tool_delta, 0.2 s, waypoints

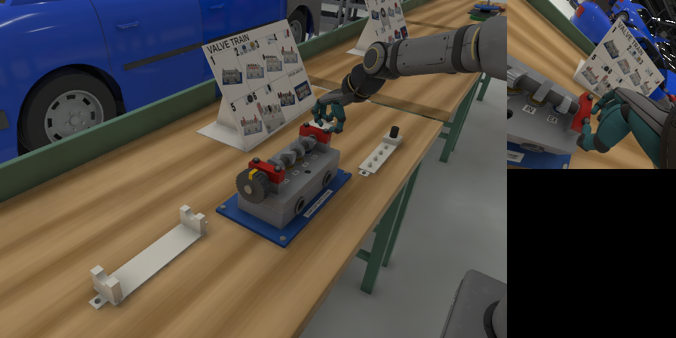R 181 403 772, 0 100 -1, -58 0 81, 12, tips 14 22 90, 14 57 92, 5 36 62. Base. Camera 1388, 2 56 83, 100 -3 0

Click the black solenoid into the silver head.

R499500476500500500501t500500500i501500500m500500500 B500500500
